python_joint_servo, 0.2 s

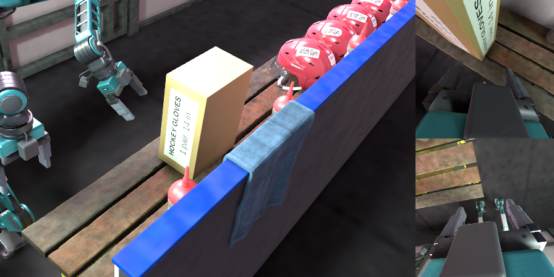R joints 92 8 -80 72 -92 101 -116, 499 4 845, 0 0 -100, 0 -100 0, 94. L joints -53 91 35 129 38 -71 72, 403 438 743, 50 38 -78, 38 -90 -19, 94. Torso joints 20. Camera 1118 -333 1577, -38 64 -67, 78 60 14
right.servo_j([1.600, 0.133, -1.390, 1.248, -1.603, 1.755, -2.027])
right.gripper.move(0.094)
left.servo_j([-0.930, 1.585, 0.604, 2.248, 0.666, -1.242, 1.262])
left.gripper.move(0.094)
torso.move(0.020)

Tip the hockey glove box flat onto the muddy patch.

right.servo_j([1.601, 0.134, -1.389, 1.248, -1.602, 1.756, -2.028])
left.servo_j([-0.902, 1.798, 0.383, 2.235, 0.453, -1.221, 1.662])
